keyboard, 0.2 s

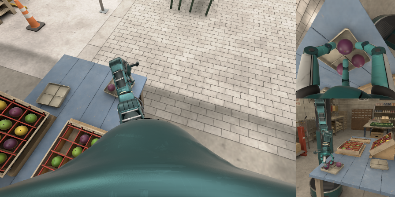R -147 739 527, 0 100 0, -7 0 -100, 58, tips 0 -38 153, 32 19 153, -33 19 152. Base. Camera 799, 0 88 47, 100 0 0

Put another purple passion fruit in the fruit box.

> d1 f14 w1 z2
